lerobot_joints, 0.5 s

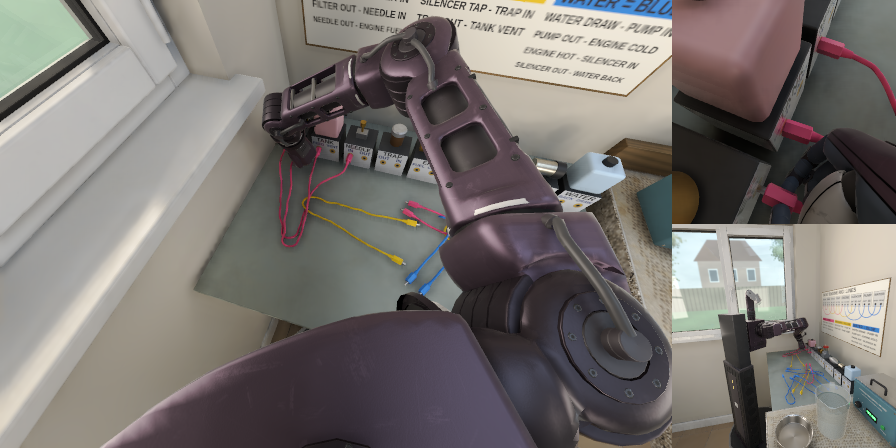R joints 95 17 -124 79 -100 62 31, 604 -82 31, 69 22 -69, -46 -60 -66, 1, tips 14 30 90, 15 49 92, 5 38 53, -8 37 47, -18 35 42. Torso joints 640. Base. Head -19 62. Camera 111 -21 522, 44 -16 -88, -33 -94 0
{"j1.pos": 95.0, "j2.pos": 17.0, "j3.pos": -124.0, "j4.pos": 79.0, "j5.pos": -100.1, "j6.pos": 61.6, "j7.pos": 31.3, "grip.pos": 1, "thumb_x.pos": 14.3, "thumb_y.pos": 30.1, "thumb_z.pos": 89.6, "index_x.pos": 15.2, "index_y.pos": 49.3, "index_z.pos": 91.5, "middle_x.pos": 5.5, "middle_y.pos": 38.1, "middle_z.pos": 52.7, "ring_x.pos": -8.2, "ring_y.pos": 36.8, "ring_z.pos": 46.6, "little_x.pos": -18.2, "little_y.pos": 35.3, "little_z.pos": 42.3, "t1.pos": 639.8, "forward.pos": 0.0, "left.pos": 0.0, "turn_left.pos": 0.0, "pan.pos": -19.4, "tilt.pos": 62.1}

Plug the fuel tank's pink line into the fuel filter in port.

{"j1.pos": 94.6, "j2.pos": 16.5, "j3.pos": -124.2, "j4.pos": 76.7, "j5.pos": -100.4, "j6.pos": 62.1, "j7.pos": 32.2, "grip.pos": 0, "thumb_x.pos": 19.2, "thumb_y.pos": 49.9, "thumb_z.pos": 76.8, "index_x.pos": 19.6, "index_y.pos": 30.1, "index_z.pos": 77.6, "middle_x.pos": 5.5, "middle_y.pos": 38.0, "middle_z.pos": 52.8, "ring_x.pos": -8.3, "ring_y.pos": 37.0, "ring_z.pos": 46.5, "little_x.pos": -17.9, "little_y.pos": 35.3, "little_z.pos": 42.3, "t1.pos": 639.9, "forward.pos": -0.1, "left.pos": 0.0, "turn_left.pos": 0.0, "pan.pos": -19.3, "tilt.pos": 62.0}
